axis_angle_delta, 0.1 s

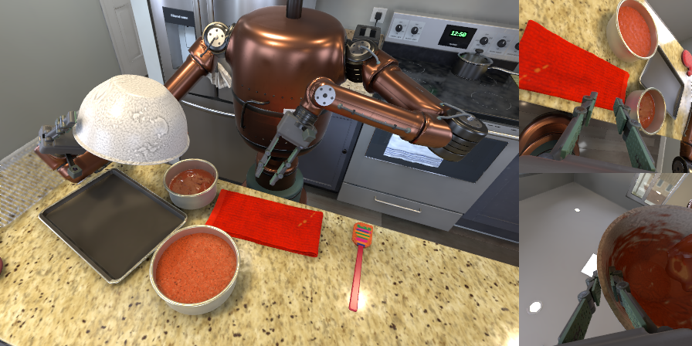R 646 -320 356, 16 74 66, -70 55 -45, 18. L 447 54 136, 43 -36 -83, 2 -91 41, 37. Camera 1029 175 712, -70 -18 -70, -28 96 4

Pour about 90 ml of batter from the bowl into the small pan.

right position: 0.5 -0.4 -0.3; rotation: 0.67 0.75 0.00 5.3; gripper: 0.0
left position: 0.0 0.0 0.0
